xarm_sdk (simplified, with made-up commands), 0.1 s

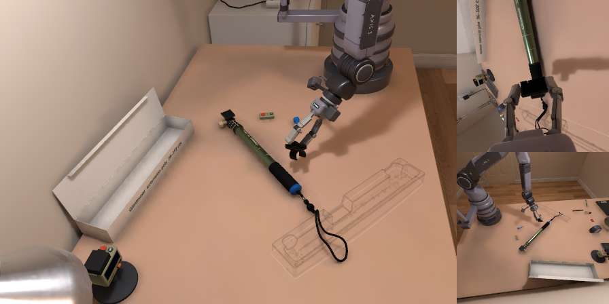R 429 -138 836, 40 -54 -74, -53 52 -67, 44. Camera 1085 -83 1406, -70 -24 -67, -24 97 -10
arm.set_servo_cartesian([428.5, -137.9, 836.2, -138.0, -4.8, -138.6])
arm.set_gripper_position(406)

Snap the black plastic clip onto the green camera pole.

arm.set_servo_cartesian([425.8, -147.4, 836.2, -137.5, -10.8, -131.2])
arm.set_gripper_position(328)
